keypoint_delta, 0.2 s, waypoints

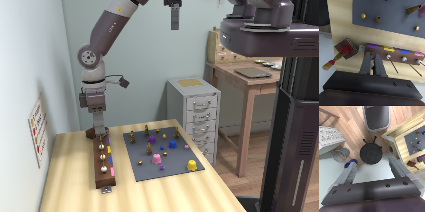R 63 100 1117, 0 100 0, -9 0 -100, 94. L -188 361 722, 1 100 0, 25 0 -97, 13. Base. Camera 431, -1 37 93, 100 2 0

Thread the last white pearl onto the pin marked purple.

R500500500500500500500500500 L500519500499500504501500495 B500500500
